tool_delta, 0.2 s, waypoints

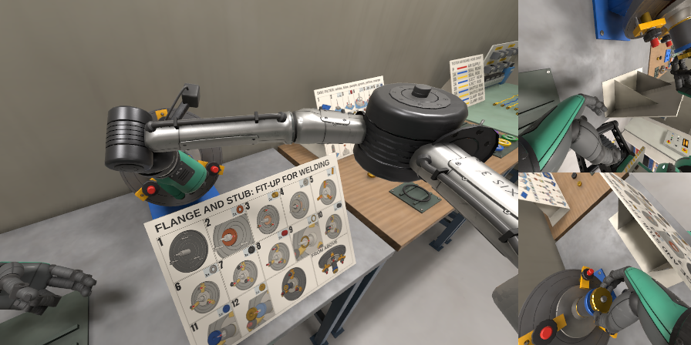R -166 291 396, -46 43 78, 67 74 -1, 42, tips 15 20 124, 24 78 125, 6 77 125, -10 40 62, -21 39 56. L -323 381 168, 94 -7 -32, -23 -83 -50, 75, tips 15 -2 124, 23 -92 126, 6 -91 125, -10 -40 66, -22 -39 60. Base. Head -10 36. Camera 545, 0 62 78, 100 -1 0

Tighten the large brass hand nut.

R501502500500500557485t502523495i499484498m500486497r500500497l501501498 L500500500500500500501t500499500i500500500m500500500r500500500l500500500 B500500500
